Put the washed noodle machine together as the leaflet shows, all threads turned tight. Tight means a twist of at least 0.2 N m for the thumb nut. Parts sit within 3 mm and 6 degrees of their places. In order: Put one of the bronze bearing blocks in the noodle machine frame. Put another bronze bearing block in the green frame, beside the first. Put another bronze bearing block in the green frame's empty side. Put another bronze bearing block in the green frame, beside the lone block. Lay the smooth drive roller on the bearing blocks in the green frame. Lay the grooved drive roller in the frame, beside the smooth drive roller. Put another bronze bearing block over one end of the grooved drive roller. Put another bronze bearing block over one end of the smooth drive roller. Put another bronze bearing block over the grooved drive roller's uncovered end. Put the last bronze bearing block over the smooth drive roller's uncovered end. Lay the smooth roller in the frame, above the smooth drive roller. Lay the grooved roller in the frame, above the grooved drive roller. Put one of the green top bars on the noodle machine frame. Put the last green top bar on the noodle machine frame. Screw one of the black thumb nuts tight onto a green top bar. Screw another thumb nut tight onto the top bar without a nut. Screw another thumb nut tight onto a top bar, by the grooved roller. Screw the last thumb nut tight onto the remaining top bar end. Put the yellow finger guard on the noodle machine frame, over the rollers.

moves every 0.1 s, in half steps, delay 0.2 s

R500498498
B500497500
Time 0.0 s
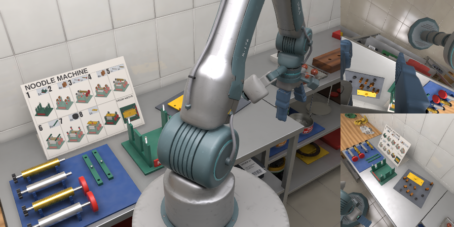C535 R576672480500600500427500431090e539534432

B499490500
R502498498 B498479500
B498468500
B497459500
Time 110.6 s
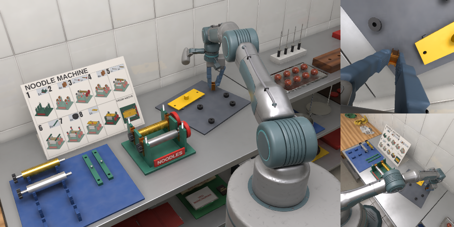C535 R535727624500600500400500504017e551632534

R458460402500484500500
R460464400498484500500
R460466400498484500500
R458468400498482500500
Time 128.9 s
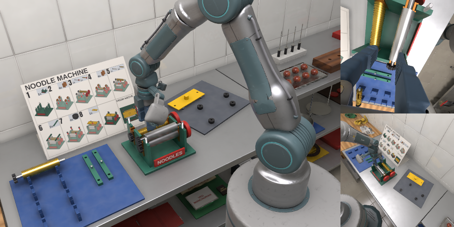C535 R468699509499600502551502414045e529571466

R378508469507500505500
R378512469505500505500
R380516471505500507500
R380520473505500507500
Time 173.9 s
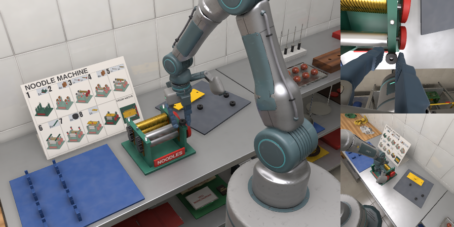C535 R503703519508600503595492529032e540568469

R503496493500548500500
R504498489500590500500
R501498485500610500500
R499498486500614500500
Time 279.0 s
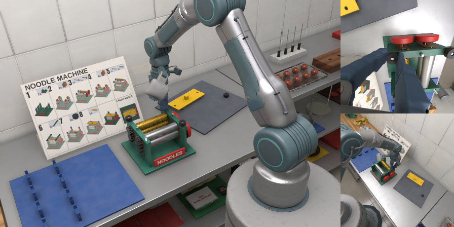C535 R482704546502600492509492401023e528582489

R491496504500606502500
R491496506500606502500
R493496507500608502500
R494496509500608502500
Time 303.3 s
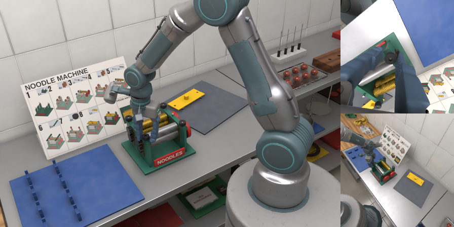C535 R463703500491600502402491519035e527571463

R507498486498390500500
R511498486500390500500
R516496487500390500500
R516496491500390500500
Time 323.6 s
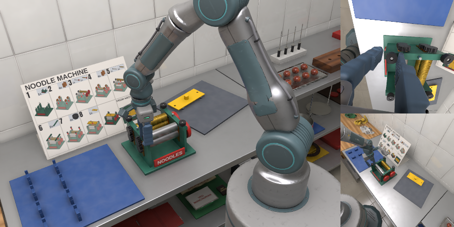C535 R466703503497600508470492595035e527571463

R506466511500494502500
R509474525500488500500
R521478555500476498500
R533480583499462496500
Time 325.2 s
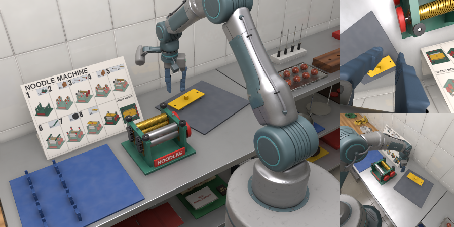C535 R491697570498600502400498496035e534584496

R536552597502440498500
R531562586500446498500
R522564561502458500500
R513560536502470500500
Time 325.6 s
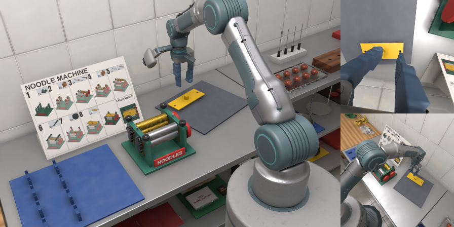C535 R499706593499600500413499450035e535600513

R505546515502482500500
R501534504502492500500
R500516498
hold
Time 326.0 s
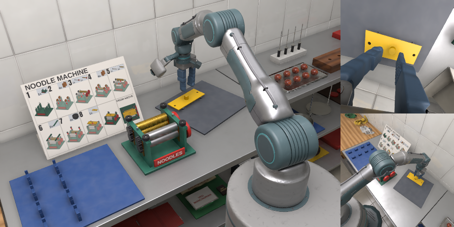C535 R503719603499600499428499430035e535614522

hold
hold
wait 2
R497496496
hold
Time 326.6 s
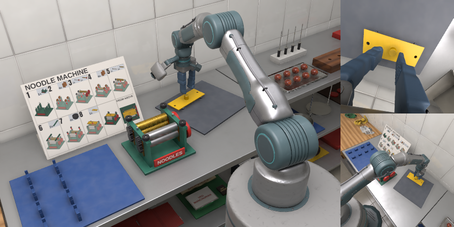C535 R503721603499600500429499430035e535615523

hold
hold
R501514496
R501532496
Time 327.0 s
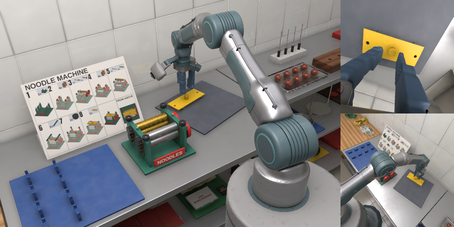C535 R503721603499600500429499430035e535615523

R501540496
R502536498
R502522498
R502510500
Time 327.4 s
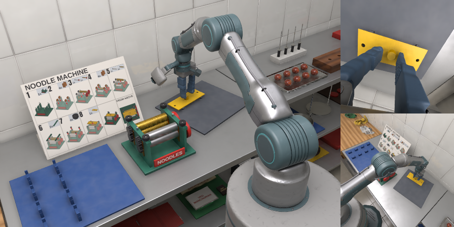C535 R503728603499600500429499430035e534618524

hold
R502498498
hold
hold
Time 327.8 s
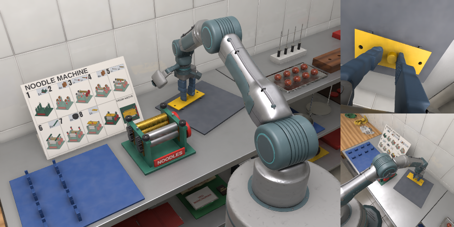C535 R503731604499600500429499430035e534620525

R500498498500498500465
hold
hold
R501496496
hold
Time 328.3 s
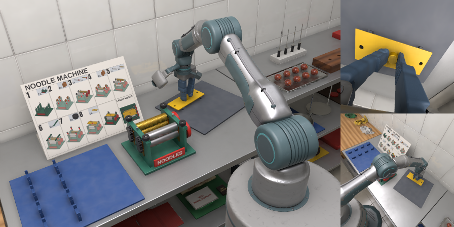C535 R503731604499600500429499429021e534620525

hold
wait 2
R499472496502502500500
R498446492
R492418479500504500500
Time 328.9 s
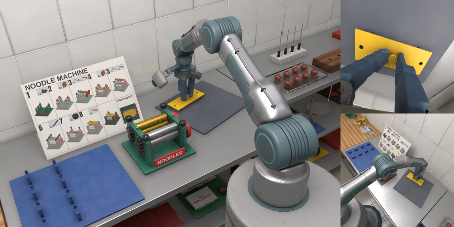C535 R503731604499600500429499429021e534620525

R483406465500506500500
R473406448500508498500
R468416433498508498500
R462428424498508500500
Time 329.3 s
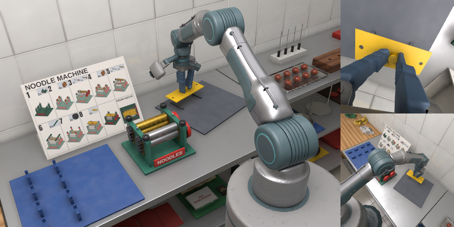C535 R501716600499600501427500432021e535609519

R459440416500508500500
R455450409500508500500
R453458405498508500500
R453466405498508500500
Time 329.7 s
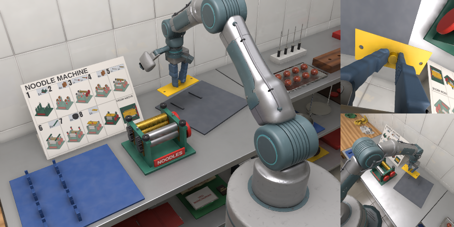C535 R494701585499600501423500436021e533594507

R452472403498508500500
R452476401498508500500
R452482401498508500500
R450488402498508500500
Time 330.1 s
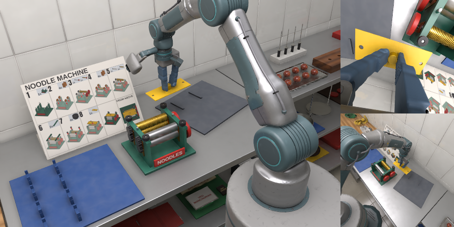C535 R483694564500600501419500441021e531584493

R450494404500508500500
R459500414500506500500
R468504429498504500500
R476508452
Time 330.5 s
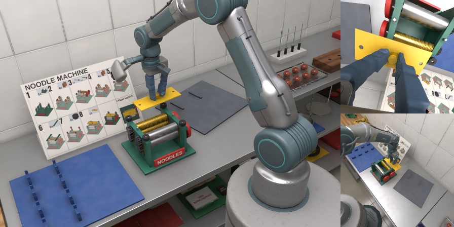C535 R472691544500600501416500446021e528578482

R484510469
R495508483
hold
hold
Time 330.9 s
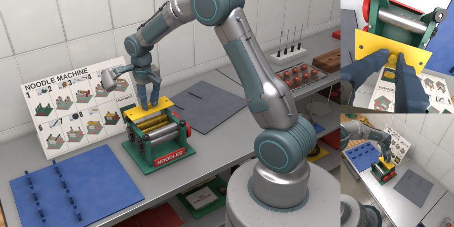C535 R466693532500600500415500448021e526577477

hold
hold
hold
hold
R502498502
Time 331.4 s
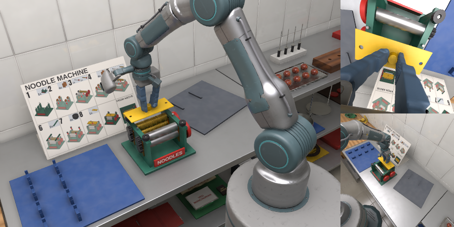C535 R466694531500600500415500448021e526577477

hold
hold
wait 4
R511502486
R521506471
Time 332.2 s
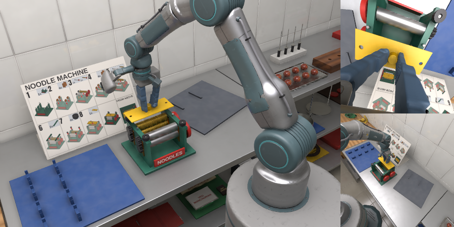C535 R466694532500600500415500448021e525577477

R525508462500500502500
R526510464
R521512471
R513512481
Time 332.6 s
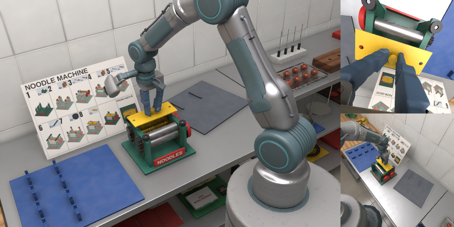C535 R470696526499600500415499448021e528575474

R507510493
R504510497
R502508498
R502506498
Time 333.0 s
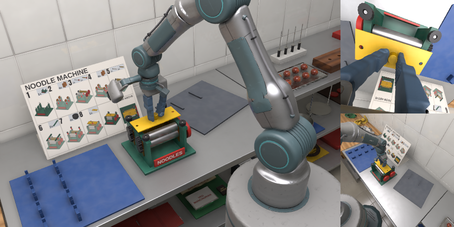C535 R473699523499600500415499448021e529574473

R502504500
R502500500
hold
hold
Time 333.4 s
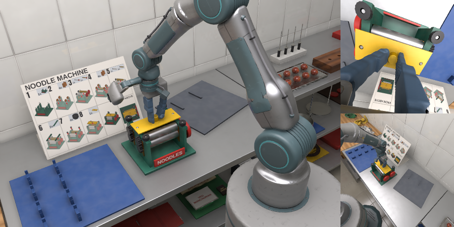C535 R473701523499600500415499448021e528574474

R502504498
R502512500
hold
R502500500
R502498498
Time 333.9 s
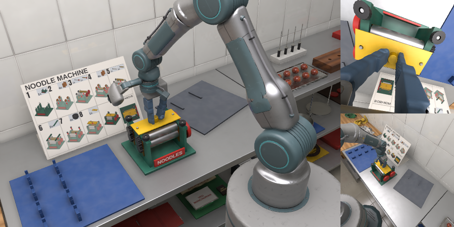C535 R472702523499600500415499448021e527575474

hold
hold
hold
R502498500500500500513
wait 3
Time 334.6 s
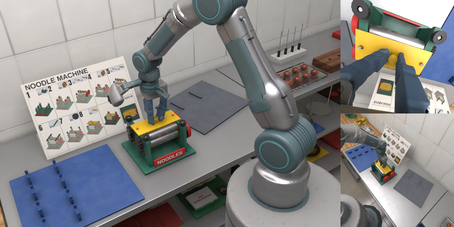C535 R472703523499600500415499448021e527575475

hold
hold
hold
hold
hold
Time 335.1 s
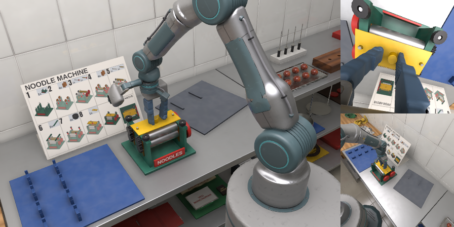C535 R472703523499600500415499448034e527575475

hold
R502480498
R501458496500500500526
R506430489
R511412482
R514404477
